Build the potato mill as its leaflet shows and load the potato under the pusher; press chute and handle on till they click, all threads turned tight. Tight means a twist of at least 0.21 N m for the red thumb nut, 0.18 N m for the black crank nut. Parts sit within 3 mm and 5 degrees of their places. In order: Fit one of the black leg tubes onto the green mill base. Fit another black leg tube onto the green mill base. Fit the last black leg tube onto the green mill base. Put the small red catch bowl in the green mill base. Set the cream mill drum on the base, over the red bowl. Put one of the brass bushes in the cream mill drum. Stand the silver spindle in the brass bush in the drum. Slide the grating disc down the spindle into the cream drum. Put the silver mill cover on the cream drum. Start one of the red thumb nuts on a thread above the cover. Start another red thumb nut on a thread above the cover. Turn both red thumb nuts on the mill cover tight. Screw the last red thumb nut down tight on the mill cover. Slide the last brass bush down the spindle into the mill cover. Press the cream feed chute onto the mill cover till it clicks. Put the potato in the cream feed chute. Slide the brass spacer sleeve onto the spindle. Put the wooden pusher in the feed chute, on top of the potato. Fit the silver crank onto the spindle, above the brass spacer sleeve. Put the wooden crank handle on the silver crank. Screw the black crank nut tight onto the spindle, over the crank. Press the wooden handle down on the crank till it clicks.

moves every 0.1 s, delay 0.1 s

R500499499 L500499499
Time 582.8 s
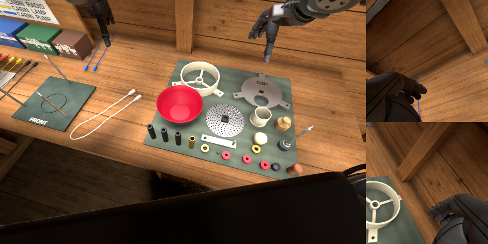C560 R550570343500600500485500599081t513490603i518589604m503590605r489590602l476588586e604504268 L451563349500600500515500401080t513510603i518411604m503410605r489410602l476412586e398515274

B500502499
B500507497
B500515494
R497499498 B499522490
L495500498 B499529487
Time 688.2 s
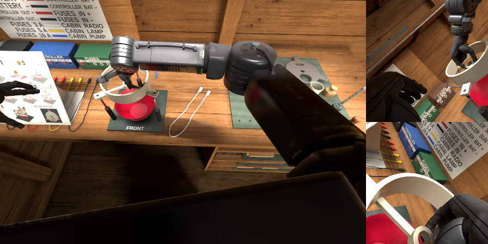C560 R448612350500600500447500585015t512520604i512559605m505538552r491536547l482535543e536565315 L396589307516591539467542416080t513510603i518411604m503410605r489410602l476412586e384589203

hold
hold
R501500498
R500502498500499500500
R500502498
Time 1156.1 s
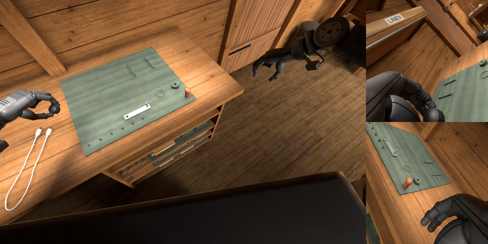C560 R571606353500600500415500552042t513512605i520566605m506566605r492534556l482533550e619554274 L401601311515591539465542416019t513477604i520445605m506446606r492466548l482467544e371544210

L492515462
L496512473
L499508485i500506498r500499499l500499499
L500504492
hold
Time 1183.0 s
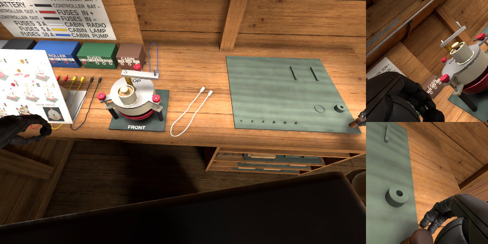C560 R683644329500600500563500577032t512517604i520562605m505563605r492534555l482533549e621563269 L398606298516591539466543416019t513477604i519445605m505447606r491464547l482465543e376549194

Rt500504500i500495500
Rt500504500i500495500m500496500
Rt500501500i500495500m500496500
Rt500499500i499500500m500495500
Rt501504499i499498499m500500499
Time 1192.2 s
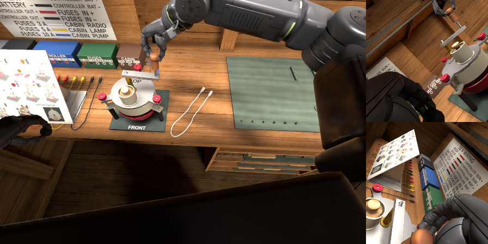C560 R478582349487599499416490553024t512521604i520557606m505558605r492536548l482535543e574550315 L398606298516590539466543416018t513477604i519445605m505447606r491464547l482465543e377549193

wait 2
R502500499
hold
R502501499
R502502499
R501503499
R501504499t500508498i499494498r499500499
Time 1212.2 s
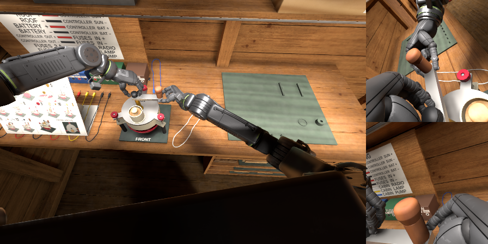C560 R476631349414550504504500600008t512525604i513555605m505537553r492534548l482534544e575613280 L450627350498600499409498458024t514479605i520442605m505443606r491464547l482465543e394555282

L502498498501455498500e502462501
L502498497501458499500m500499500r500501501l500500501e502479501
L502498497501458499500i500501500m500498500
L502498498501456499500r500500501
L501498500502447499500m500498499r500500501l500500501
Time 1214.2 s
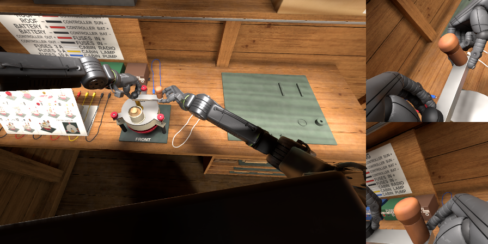C560 R476632349414550504504500600009t513525604i513555605m505538552r491536547l482535543e574613280 L450627349499600499443498418018t513476604i520445605m505445605r492466552l483467547e395543283

L500498499500541499500r500500498l500499498
L500498498500549499500
L501498498500558499500
L502498498500565498500t501487496i498509498r500499498l500499499e535529525
L502498498500567498500
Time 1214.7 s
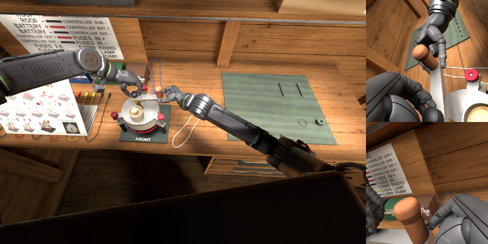C560 R476632349414550504504500600009t513525604i513555605m505538552r491536547l482535543e575613280 L450627350498600499405498468018t513476604i520444605m505445605r492466549l482466544e396558283

L502498498500552498500
L502498498500531499500
hold
L500498497
Lr500499499l500499499
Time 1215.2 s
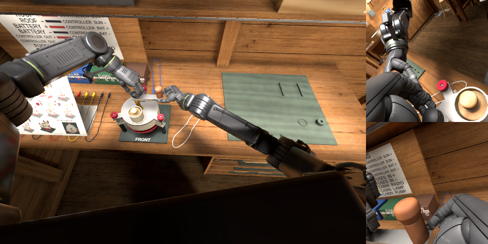C561 R476632349414550504504500600009t513525604i513555605m505538552r491536547l482535543e574613279 L450626349501600500405501532018t513476604i520444606m505445605r492465548l482466544e408563291

hold
hold
hold
L501497498
hold
hold
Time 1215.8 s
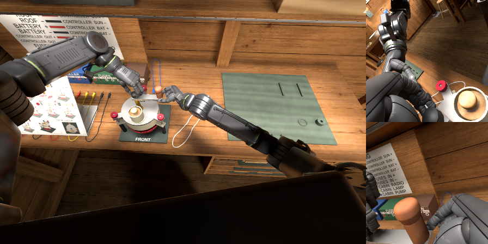C561 R476632349414550504504500600009t513525604i513555605m505538552r491536547l482535543e575613280 L450626349500600500405500533018t513476604i520444606m505445605r492465547l482465543e408563291

L500497498500501500500t500488497i499508498m500505498r500499500
L500498498500498500500t500495499i500503499m500502499
L501498498500479500500t500501500i500499500m500499500r500501500e483495490
L500498498500457501500t500501500r500501500
L500498498501441501500t500502500i500498500m500498500
L499498497501435500500i500498500m500498500e462477473
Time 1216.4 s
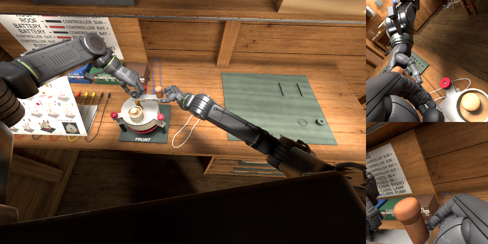C561 R476632349414550504504500600009t513525604i513555605m505538552r491536547l482535543e574613279 L450626349498600499400498505022t512478605i520443606m505444605r492465547l482465543e399560286

L501498497501440498500
Re499499502 L502498498501447498500m500499500e489462491
L503498499501454498500
L502498498501458499500e511456507
L502499497501462499500t500501500r500501503l500501501e507476504
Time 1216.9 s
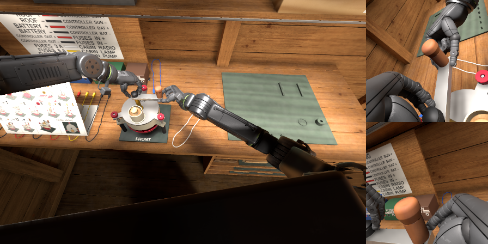C560 R476632349414550504504500600009t513525604i513555605m505538552r491536547l482535543e575613280 L450626350498600499423498436024t512479605i520441606m505442605r492465547l482465543e394549282

L502498496501463498500l501503503
L501499498501462499500r500501506l500501503
L500498500501453500500l500501502
L500498501501443500500l500500501
L501498501502435500500m500501500l500500501e520519518
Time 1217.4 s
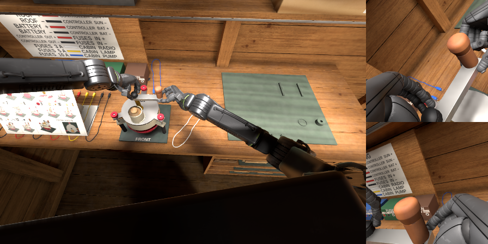C560 R476632349414550504504500600009t513525604i513555605m505538552r491536547l482535543e575613280 L450626349499600498477498403026t512479605i520441606m505441606r492466553l482467546e395548283

L502498500502434500500t500497500i500504500m500503500r500500503l501500504e532512525
L502498499502449501500t500495500i500507500m500506500
L501499499501472501500t500495500
L500499498500507501500t501498499i500502499m500501499
L499499498500537501500t502492498i499503498m500503498r500500499e483492487
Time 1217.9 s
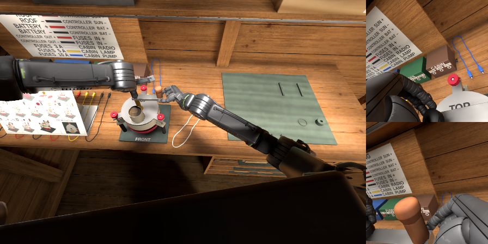C560 R476632349414550504504500600009t513525604i513555605m505538552r491536547l482535543e574613280 L450626349500600500546500411021t511478605i520445606m505444606r492466556l482467550e402551289

L499499498500558500500t503487496i499505498m500505497r500500497l500500498
L500499497500566500500t501485496i499507498m500506498e479484482
L500498498500560499500t500487496
L500498499501550499500i499507498m500506498r500500498l500500498
L501498499501541499500r500500498
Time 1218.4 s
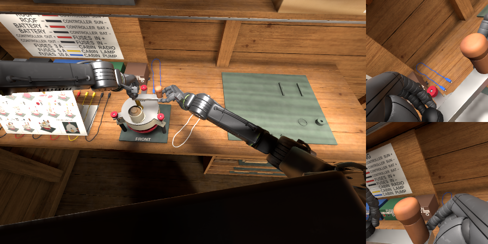C560 R476631349414550504504500600009t513525604i513555605m505538552r491536547l482535543e575613280 L451626349499600498470498405018t514476604i520445605m505445605r492466553l482467548e395545283

L500498500501537499500r500500498l501500498
L500498501501536499500r500500498l500499498
L500498501501537499500
L500498499501539499500t499488496r500500498l500500498
L500498498500546499500
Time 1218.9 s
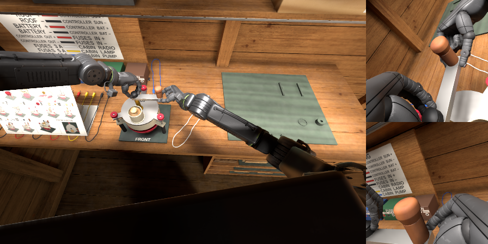C560 R476631349414550504504500600009t513525604i513555605m505538552r491536547l482535543e574613280 L450626350499600499429499430018t514476604i520446605m505445605r492466550l482466545e394545282

L500498498500555499500r499499498l500499498e515539512
L502498498500563499500
L502498498500568498500
L502498498500558498500t499494499i499503499m500503499
Rt503530486i506469485r500501500 L502498498500538499500t501500500i500501500m500501500r501501501l500501501
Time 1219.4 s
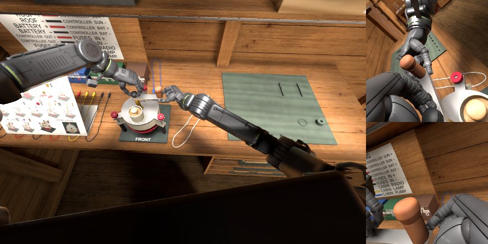C560 R476632349414550504504500600009t513525604i513555605m505538552r491536547l482535543e575613280 L450626350499600500400499501018t513476604i520445605m505445605r491466548l482465543e401561287

L502498498500507500500t500501500i500499500m500499500e510499506
L500498497500474501500t500501500i500498500m500498500
L499499497500450501500e463486476
L499499498500436501500
L500499498501436500500e469472478
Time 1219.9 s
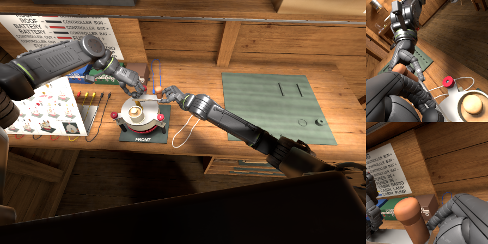C560 R476632349414550504504500600009t512525604i513555605m505538552r491536547l482535543e575613280 L450627349499600499400499496023t513478604i520443605m505442605r492467549l482466544e398560285

L501498499501443499500
L502498499502451498500e496456496
L502498498502457498500e510449505
L502498497501462499500e514459508
L502498496500465499500e504486502
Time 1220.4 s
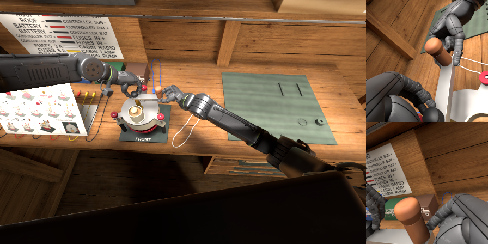C560 R476631349414550504504500600009t512525604i513555605m505538552r491536547l482535543e575613280 L450626350498600500431499427023t513478604i520443605m505442605r492467549l482466544e396542283

L502498497500466499500e495509497
L501498499501463499500
L500498500502452500500
L500498501502442500500e512521512
L501498501502434500500
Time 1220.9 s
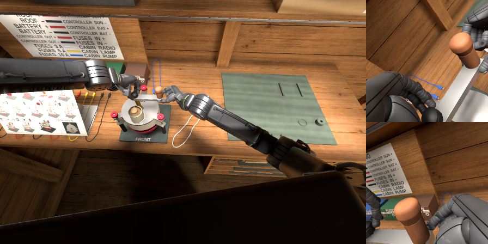C560 R476632349414550504504500600009t512525604i513555605m505538552r491536547l482535543e575613280 L450627349500600498481498402023t513478604i520443605m505442605r492467549l482466544e396548284

Re499500501 L501498501502436500500t499497500i500503500m500503500r499500507l501501506e533508525
L501498499501453501500t499495500i499500500m500505500
L501499499501479501500t499500500m500505500
L500499498500514501500t501498500i499501500m500501500
L500500498500542501500t502493498i500505499m500502498r500499499e480492485
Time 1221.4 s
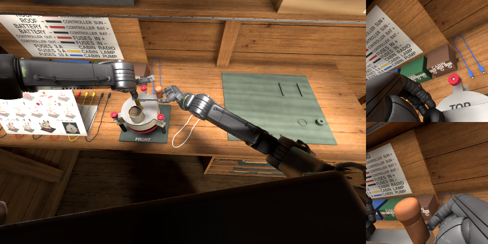C560 R476632349414550504504500600009t512525604i513555605m505538552r491536547l482535543e574613280 L450626349500600500545500410022t511478605i520443605m505445606r492467556l482467550e402550289

L499499498500560500500t502486497i500507499m500504498r500500497l500500498
L500499498500565500500t501485495i499507498m500506497
L500498498500558499500t501487496i499507498e485488486
L501498499501549499500i499508498r500500498l501500498
L501498500501542499500t501487496r500500498e502487500
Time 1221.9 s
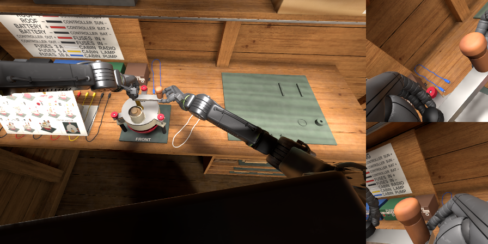C560 R476632349414550504504500600009t512525604i513555605m505538552r491536547l482535543e575613280 L450627349499600498474498403018t513476604i520444605m505445605r492467553l482467548e395546283

L500498501501539499500r500500498l500500498
L500498501501538499500
L500498500501539499500r500500498l500500498
L501498498500542499500
L501498498500551499500
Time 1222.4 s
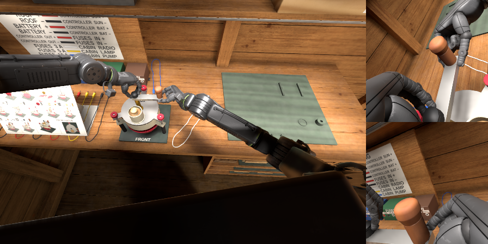C560 R476632349414550504504500600009t512525604i513555605m505538552r491536547l482535543e575613280 L450626350499600499422498438018t513476604i520445605m506446604r492467550l482467545e393552282

L501498498500560499500t500487497m500505499r500499498l500499499e523535517
L502498498500567498500
L502498498500566498500
L502498498500548498500
hold
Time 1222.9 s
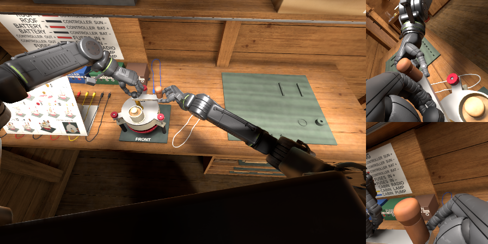C560 R476632349414550504504500600009t512525604i513555605m505538552r491536547l482535543e575613280 L450626350499600500400499510018t513475605i520444606m506445605r492466548l482466544e403562288

L501498497500510500500
hold
hold
hold
L501498499500501501500t500494498i499504499m500503499
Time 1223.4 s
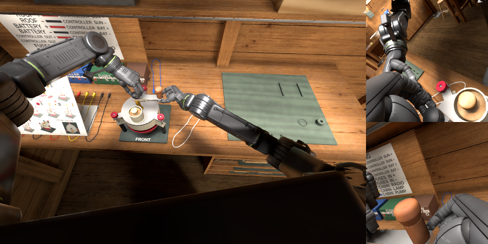C560 R476632349414550504504500600009t512525604i513555605m505538552r491536547l482535543e575613280 L450626349501600500405501532018t513476605i520444606m506445605r492466548l482466544e408564291

L501498499500498501500t501500500i500501500m500501500
L500499498500480501500t500501500i500499500m500499500e484494491
L500499498501457501500t500501500i500498500m500498500
L499499497501441500500t500501500i500497500m500497500e458483473
L499498497501434499500t500502500
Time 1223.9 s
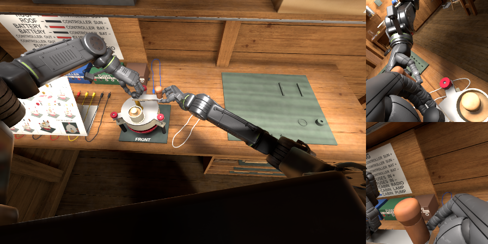C561 R476632349414550504504500600009t512525604i513555605m505538552r491536547l482535543e574613279 L450626349498600500401498514022t513478605i520443606m506444606r492466548l482466544e403562288

Rt505530486 L500498497501440498500
Re499500501 L502498498501448498500e488465491
L503498499501455498500i500501500r500500501l500500501
L503499498501459499500l500501503e507462504
L502499497500461499500r500500505e503482501
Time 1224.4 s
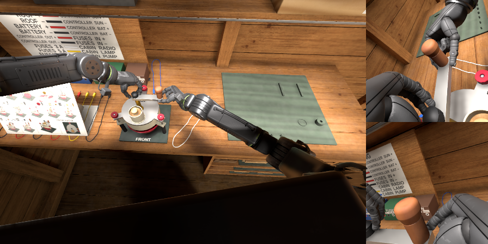C560 R476632349414550504504500600009t513525604i513555605m505538552r491536547l482535543e575613280 L450627350498600499423498436026t513479605i520441606m506442606r492466548l482466544e394549282

L502499496500462499500e495509496
Re500498502 L501498498501460499500r500500503l500500501e493524495
L500498500502451500500r500500502l500500501
L500498501502441500500r500500502l500500501
L501498501502434500500m499501499l500500501e523515520
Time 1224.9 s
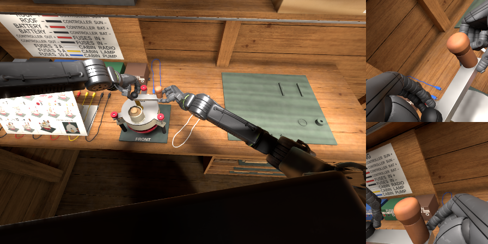C560 R476632349414550504504500600009t513525604i513555605m505538552r491536547l482535543e575613280 L450627349500600498479498402026t513480605i520442606m506441606r492466553l482467547e394552282

Re499500501 L501498501502434501500t500496500i500505500m499504500r500500502l501500503e534504528
L501498500502451501500t500494500i500507500m500506500e532494525
L501498499501475501500i500507500
L500499499501510501500t500498499i499503499m500501499e500491500
L499499498500540501500t501492498i499505498m500503498r500500499l500500499
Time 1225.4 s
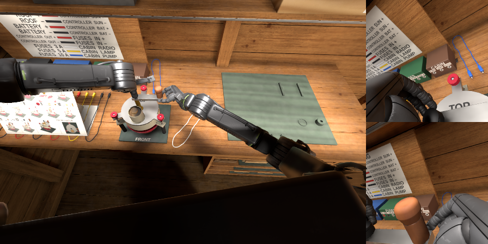C560 R476632349414550504504500600009t513525604i513555605m505538552r491536547l482535543e574613280 L450626349501600500545500411020t512478605i521445606m505445606r492466556l482467550e402552289

L499499497500559501500t502486496i498506497m500505497r500500497l500500498e475488480
L499499497500565500500t501484496i499508498m500506498
L500499498500559499500l500500498
L500498499500549499500i499509498r500500498l501500498e498478496
L501498499501541499500r500500498
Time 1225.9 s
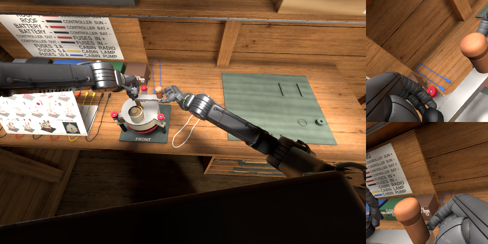C560 R476632349414550504504500600009t512525604i513555605m505538552r491536547l482535543e575613280 L451627349499600499476498403018t513476605i521445606m505445605r492466553l482467548e395547283

L500498500501537499500r500500498l500500498e505489503
L500498501501537500500
L500498501501538500500r500500498l500500498
L500498499500540499500
L500498498500548498500
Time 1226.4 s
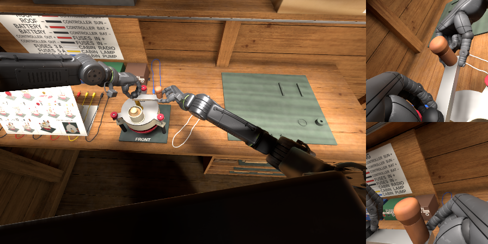C560 R476632349414550504504500600009t513525604i513555605m505538552r491536547l482535543e574613280 L450627350498600499424498435018t513476605i521446606m505445605r492466550l482467545e394550282

L500498498500557498500r500499498l500499499
L501498498500565498500e533531524
L502498498500568498500t501488497i498508498
L502498498500555498500t500495499i499504499m500503499r500501500
L502498498500533499500t500501500i500500499m500499500r500501501l500501501
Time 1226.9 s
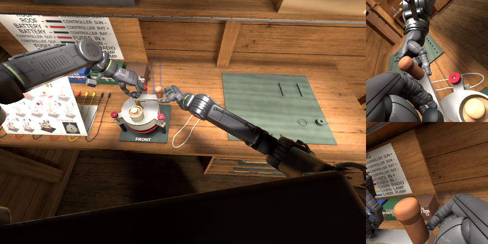C560 R476632349414550504504500600009t513525604i513555605m505538552r491536547l482535543e575613280 L450626349500600500401500514018t514476605i521445606m505445605r492466548l482466544e405563290

L501498498500500501500t500501500i500499500
L500499498500468502500t500501500i500498500m500498500e476492485
L499499497500446501500t500502500i500498500m500498500
L499499498501435500500t500503500i500497500m500497500e460478472
L500498498501437499500m500499500
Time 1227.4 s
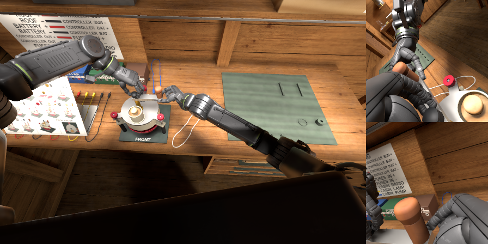C560 R476631349414550504504500600009t513525604i513555605m505538552r491536547l482535543e575613280 L450626350498600499400498492023t514479605i521443606m505442606r492467549l482467545e397559285

L502498498501445498500t499501500i499498500r500500503l500500501
L503498498501452498500i499500500e499457499
L503498498501458499500l500500501
L502498497501462499500t500499500r500500502l500500501e511466507
L502498496500464499500l500500501e501493500
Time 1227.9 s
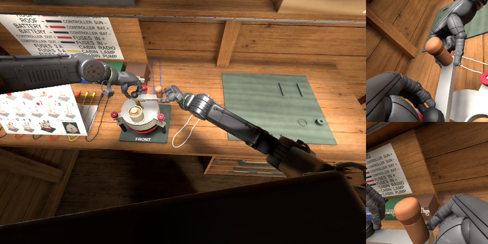C560 R476632349414550504504500600009t513525604i513555605m505538552r491536547l482535543e575613280 L450627350498600499429498430026t513481605i520441606m505442606r492467552l482467546e395546283

L501498497500464499500r500500502l500500501e494514496
L500498500501457500500l500500501
L500499501502447500500r499500502l501500503
L500498501502438500500e515521515
L501498501502432500500e528513524
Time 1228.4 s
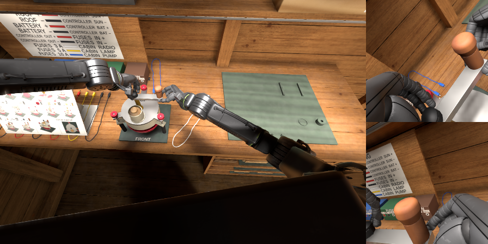C560 R476631349414550504504500600009t513525604i513555605m505538552r491536547l482535543e575613280 L450626349499600498479498402026t513480605i520441606m505441606r492467554l482467548e395547283

L502498500502442501500t500493499i500507499m500506499l500500501
L502499499502462501500m500506500
L501499499501493501500i500507500e506499505
L499499498500526501500i499502499m500501499
L499499498499551501500t502490497i498503498m500503497r500499498l500500499e477488482
